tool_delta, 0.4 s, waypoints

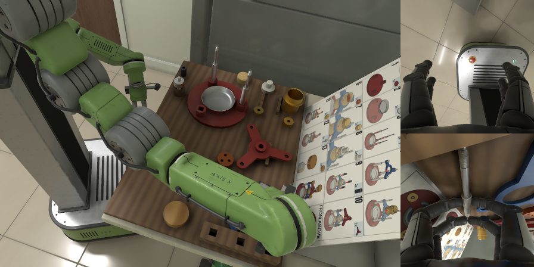R 219 643 273, 27 83 49, -87 0 49, 11, tips 18 -13 131, 18 13 130, -18 8 128, -18 -8 128. L -197 1000 836, 0 100 0, 16 0 -99, 126, tips 18 74 147, 18 -74 147, -18 -74 147, -18 74 147. Base. Camera 1526, 5 81 58, 100 -6 0

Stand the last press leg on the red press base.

R492500488500500500489t500504498i500495498m500499500r500500499 L500500500500500500500 B500500500
